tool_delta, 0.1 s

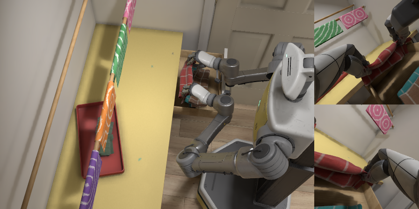R 175 1639 1124, -54 79 30, -69 -61 39, 2, tips 16 37 136, 24 55 136, 7 56 136, -12 52 131. L 152 1638 950, -51 79 33, 67 61 -43, 0, tips 17 -41 135, 24 -57 137, 7 -58 137, -12 -54 132. Base. Camera 2441, 0 88 47, 100 0 0

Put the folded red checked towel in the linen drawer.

R483498499502500499498t504535485i497481492m499491495r500496498 L516500499499500499499t504467485i497520492m498511494r500502499 B500500500
